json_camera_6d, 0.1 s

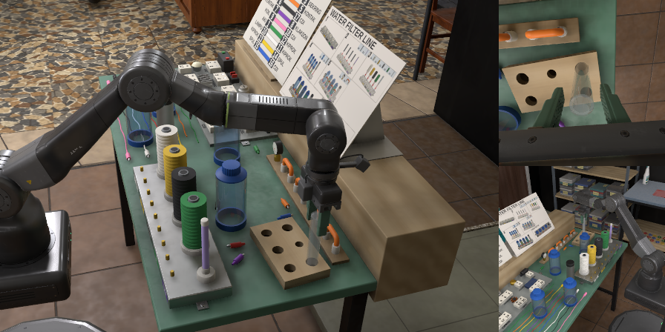R 147 123 1280, -2 83 56, 30 54 -79, 46. Base. Camera 957, 2 -83 -56
{"arm": {"position": [0.147, 0.123, 1.280], "rotation": [0.953, -0.156, 0.259, 0.301, 0.540, -0.786], "gripper": 0.046}, "base": [0.000, 0.000, 0.000]}

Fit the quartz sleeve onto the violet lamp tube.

{"arm": {"position": [0.146, 0.123, 1.280], "rotation": [0.953, -0.157, 0.258, 0.301, 0.540, -0.786], "gripper": 0.027}, "base": [0.000, 0.000, 0.000]}
